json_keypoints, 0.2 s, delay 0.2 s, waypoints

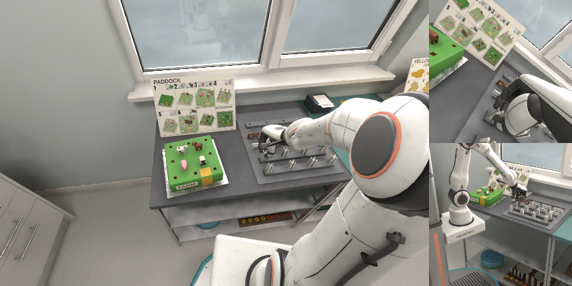R 561 9 76, 0 0 -100, 96 29 0, 16, tips 21 47 177, 34 84 178, 9 84 178, -14 58 93, -30 56 84. Base. Camera 18 167 744, 64 9 -76, 14 -99 0
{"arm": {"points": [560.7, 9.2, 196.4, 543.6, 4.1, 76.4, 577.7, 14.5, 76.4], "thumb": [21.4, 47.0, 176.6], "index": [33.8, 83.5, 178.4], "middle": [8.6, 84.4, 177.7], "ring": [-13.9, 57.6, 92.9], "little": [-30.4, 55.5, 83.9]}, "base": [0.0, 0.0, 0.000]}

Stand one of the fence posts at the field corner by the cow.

{"arm": {"points": [560.7, 9.5, 204.6, 550.9, 6.6, 84.6, 570.1, 12.3, 84.6], "thumb": [22.2, 57.8, 173.8], "index": [32.9, 77.6, 177.1], "middle": [8.4, 82.5, 176.5], "ring": [-13.9, 57.6, 89.4], "little": [-29.5, 56.5, 80.5]}, "base": [-0.1, -0.1, 0.000]}
